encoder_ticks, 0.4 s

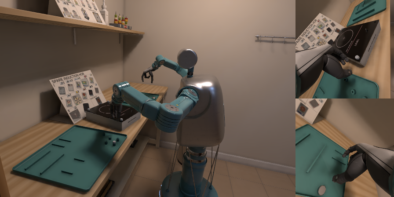R joints 121 70 -81 122 76 -90 60, 501 -318 173, 0 0 -100, 99 -17 0, 44, tips 18 1 124, 24 84 125, 5 34 76. L joints 131 86 -106 116 104 -63 -10, 471 350 102, 0 -1 -100, -77 63 0, 27, tips 15 -26 125, 24 -68 126, 7 -68 125. Torso joints 193. Base. Camera 57 1163 529, 26 -91 -32, -95 -30 6
3421,2849,1130,3439,2911,1020,2727,44,18,1,124,24,84,125,5,34,76,3543,3030,843,3364,3226,1326,1929,27,15,-26,125,24,-68,126,7,-68,125,193,0,0,2048

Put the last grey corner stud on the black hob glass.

3421,2849,1130,3439,2911,1020,2726,43,18,0,124,25,84,125,5,34,76,3504,3045,876,3120,3443,1127,1403,28,15,-25,125,24,-68,126,7,-68,125,193,0,0,2048
